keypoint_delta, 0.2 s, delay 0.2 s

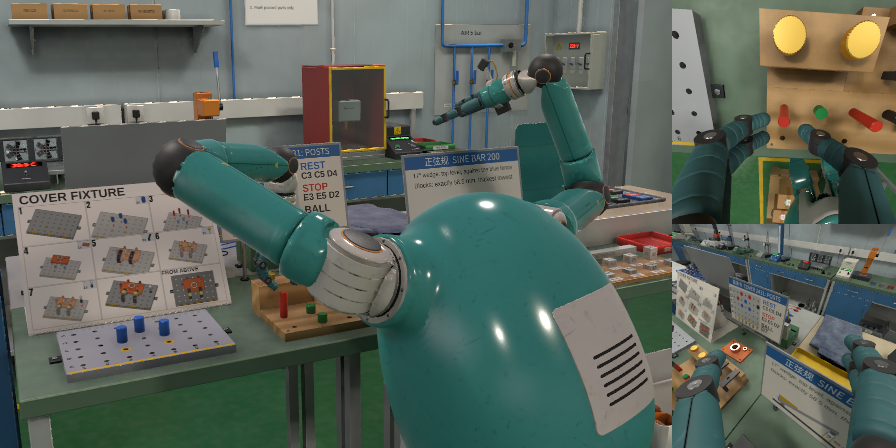R 264 144 1713, -77 42 49, 49 -11 86, 126, tips 0 -75 146, 12 74 147, -12 74 147. L -114 447 1430, 0 100 -1, 91 0 42, 30, tips 0 24 145, 12 -23 147, -12 -23 147. Base. Camera 547, 0 23 97, 100 1 0

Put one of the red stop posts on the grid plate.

R500500500 L501503500506500503498500500t500501500i500500500m500500501 B500500500
